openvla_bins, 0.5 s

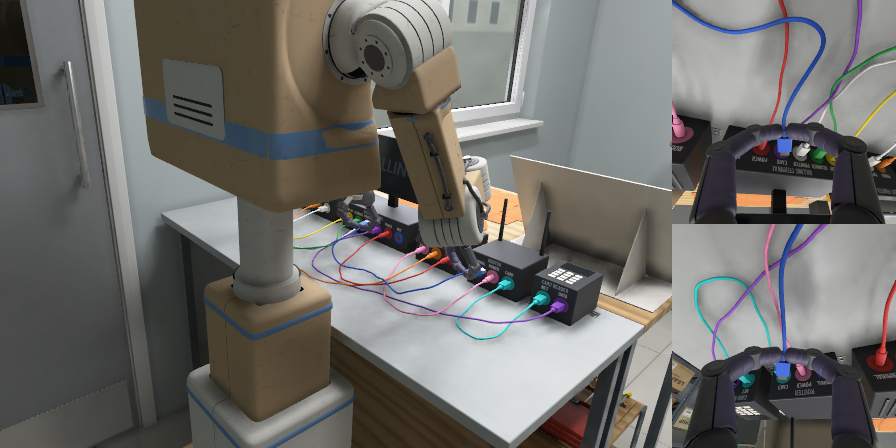R 281 112 1118, 29 88 38, -30 -29 91, 1, tips 0 -10 130, 0 8 131. L 63 15 1359, 9 79 60, -89 -21 41, 2, tips 0 10 130, 0 -8 130. Base. Camera 1373, 2 -93 -36

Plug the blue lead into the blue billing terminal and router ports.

126 139 165 126 62 102 0 128 129 128 128 127 127 162 156 123 129 189 155 0 128 127 128 128 130 127 128 128 128
